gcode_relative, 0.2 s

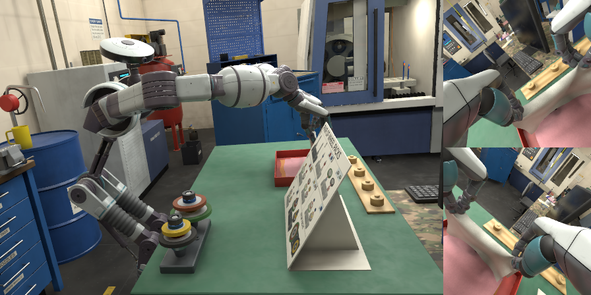R 910 -345 159, 0 0 -100, 100 9 0, 0, tips 23 52 151, 30 72 154, 6 72 154. L 929 -149 159, 1 0 -100, -98 22 -1, 0, tips 20 -50 154, 30 -62 155, 6 -66 155. Base. Camera 668 -1687 546, -9 96 -28, 99 6 -11

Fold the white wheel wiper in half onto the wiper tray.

T1 G91 G1 X-9.3 Y1.3 Z-8.3
T2 G91 G1 X-9.4 Y0.9 Z-8.1
